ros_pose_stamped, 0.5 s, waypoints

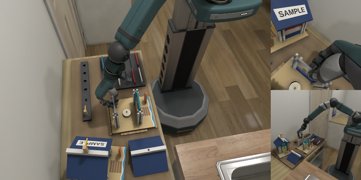R 433 -546 1006, 18 30 -94, 11 -95 -28, 3, tips 15 37 125, 21 56 125, 4 54 126. Base. Camera 866 -542 1741, -54 11 -83, 19 98 1
pose: {position: {x: 0.4327, y: -0.5457, z: 1.0058}, orientation: {x: -0.983, y: -0.041, z: -0.097, w: 0.148}}
gripper: {position: 0.0033}
thumb: {thumb_x: 0.0150, thumb_y: 0.0366, thumb_z: 0.1246}
index: {index_x: 0.0211, index_y: 0.0556, index_z: 0.1252}
middle: {middle_x: 0.0038, middle_y: 0.0542, middle_z: 0.1259}
base: {forward: 0.0000, left: 0.0000, turn_left: 0.000}

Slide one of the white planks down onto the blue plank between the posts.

pose: {position: {x: 0.4329, y: -0.5457, z: 0.9724}, orientation: {x: -0.983, y: -0.041, z: -0.097, w: 0.148}}
gripper: {position: 0.0000}
thumb: {thumb_x: 0.0146, thumb_y: 0.0402, thumb_z: 0.1236}
index: {index_x: 0.0209, index_y: 0.0542, index_z: 0.1253}
middle: {middle_x: 0.0039, middle_y: 0.0518, middle_z: 0.1250}
